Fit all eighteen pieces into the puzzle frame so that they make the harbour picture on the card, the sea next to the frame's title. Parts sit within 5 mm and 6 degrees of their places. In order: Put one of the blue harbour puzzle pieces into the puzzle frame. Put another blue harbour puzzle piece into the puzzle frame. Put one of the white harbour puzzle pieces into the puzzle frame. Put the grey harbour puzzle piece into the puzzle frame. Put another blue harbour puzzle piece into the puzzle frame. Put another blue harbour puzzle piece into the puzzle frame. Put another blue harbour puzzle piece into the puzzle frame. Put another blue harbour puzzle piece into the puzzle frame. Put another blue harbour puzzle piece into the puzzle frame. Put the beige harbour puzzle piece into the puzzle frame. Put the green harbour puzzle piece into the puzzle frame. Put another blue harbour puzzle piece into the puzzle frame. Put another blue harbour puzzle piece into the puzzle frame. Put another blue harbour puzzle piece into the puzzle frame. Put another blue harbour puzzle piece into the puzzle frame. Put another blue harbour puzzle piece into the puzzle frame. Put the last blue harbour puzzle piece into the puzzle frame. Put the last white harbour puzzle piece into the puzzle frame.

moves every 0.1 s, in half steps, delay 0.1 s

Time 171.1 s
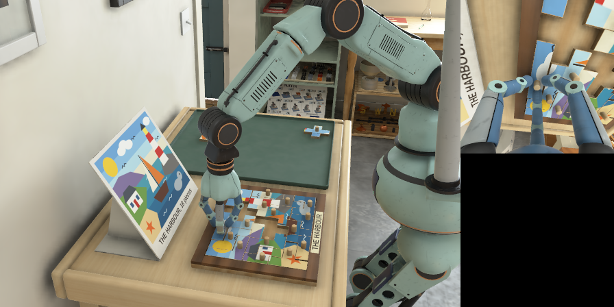C529 R493674482500600500584499446021t500482646i516509647m484509646e555559516

Ri501501500
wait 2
R500486500
R500470500
R506464508500502500500
R512468520500504500500
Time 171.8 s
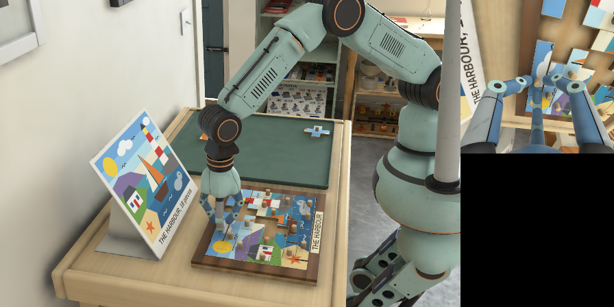C529 R493670482500600499584500446021t500482646i517510647m484509646e556556517

R522476540502508500500
R533482560502512500500
R547490581500518500500
R557498597500522498500
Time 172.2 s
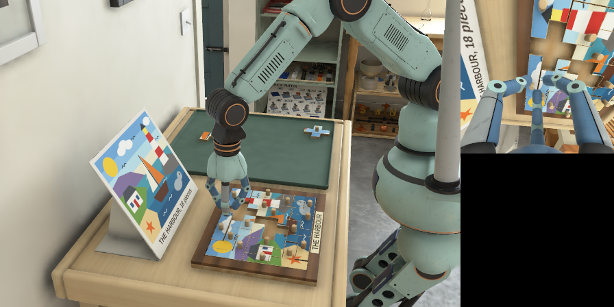C529 R499665493500600500580500440021t500482646i517510647m484509646e562547525

R561500603500522498500
R561500605502522498500
R561500607502524498500
R563500607502524500500
